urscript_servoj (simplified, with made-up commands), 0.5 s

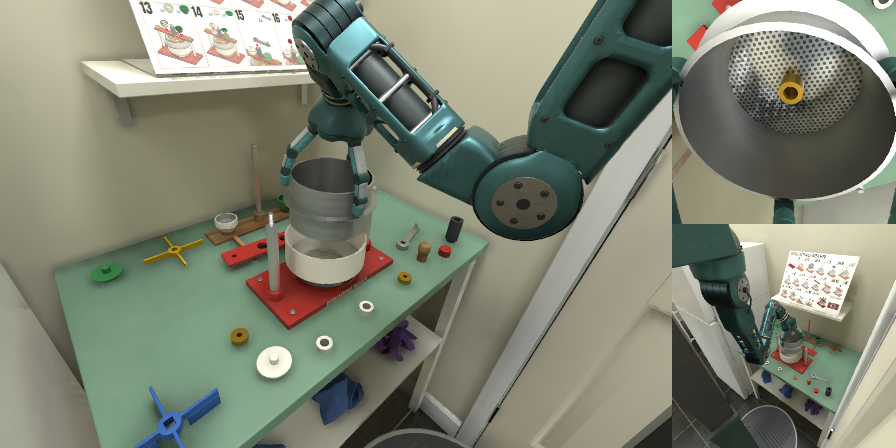R joints -29 4 120 -48 -108 -111, 412 77 1006, 16 -2 -99, -49 87 -9, 139, tips 0 -77 153, 67 39 153, -67 39 153. Torso joints 811. Base. Camera 1 360 1237, 68 -50 -53, -55 -83 6
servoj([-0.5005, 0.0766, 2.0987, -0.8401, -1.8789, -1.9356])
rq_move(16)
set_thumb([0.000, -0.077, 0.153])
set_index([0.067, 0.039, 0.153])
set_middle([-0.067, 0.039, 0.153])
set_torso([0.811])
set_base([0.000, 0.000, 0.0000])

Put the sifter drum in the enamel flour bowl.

servoj([-0.5173, 0.0669, 2.0332, -0.8273, -1.8575, -1.8663])
rq_move(41)
set_thumb([0.000, -0.043, 0.156])
set_index([0.017, 0.011, 0.151])
set_middle([-0.019, 0.011, 0.152])
set_base([0.000, 0.000, 0.0002])
